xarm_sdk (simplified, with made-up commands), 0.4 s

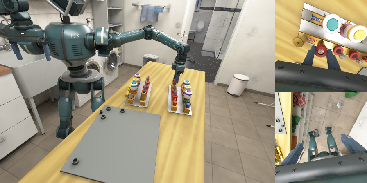R 347 -63 1152, 0 0 -100, 0 -100 0, 110. L 184 692 964, 0 0 -100, 98 -19 0, 33. Base. Camera 1007 332 1383, -84 11 -52, 9 99 6
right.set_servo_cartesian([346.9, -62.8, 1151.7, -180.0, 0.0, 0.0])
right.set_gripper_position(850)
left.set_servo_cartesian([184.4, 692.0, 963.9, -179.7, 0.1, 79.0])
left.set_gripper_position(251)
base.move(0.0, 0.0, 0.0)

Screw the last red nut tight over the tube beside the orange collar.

right.set_servo_cartesian([346.9, -62.8, 1151.9, -180.0, 0.0, 0.0])
left.set_servo_cartesian([184.4, 692.1, 953.9, -179.7, 0.1, 79.0])
left.set_gripper_position(2)
base.move(0.2, -0.1, 0.0)
